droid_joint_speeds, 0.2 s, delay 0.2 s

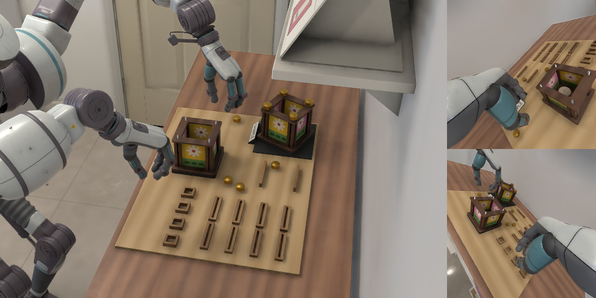R joints 143 42 -84 117 89 -68 36, 654 14 169, -1 2 -100, 71 70 1, 11, tips 21 42 153, 33 74 154, 9 74 154. L joints 37 132 -4 121 115 -32 22, 637 396 140, -1 -3 -100, -99 15 1, 36, tips 21 -29 153, 33 -86 154, 9 -85 154. Torso joints 284. Base. Camera 1351 -858 1114, -39 68 -62, 87 49 0

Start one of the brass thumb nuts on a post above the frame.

[0.00, 0.00, 0.00, 0.00, 0.00, 0.00, 0.00, 0.91, 0.000, 0.000, 0.000, 0.000, 0.000, 0.000, 0.000, 0.000, 0.000, 0.05, -0.08, -0.10, 0.04, -0.73, -0.26, 1.10, 0.73, 0.000, 0.010, 0.001, 0.000, -0.012, 0.001, 0.000, -0.014, 0.002, -0.002, 0.000, 0.000, 0.00]
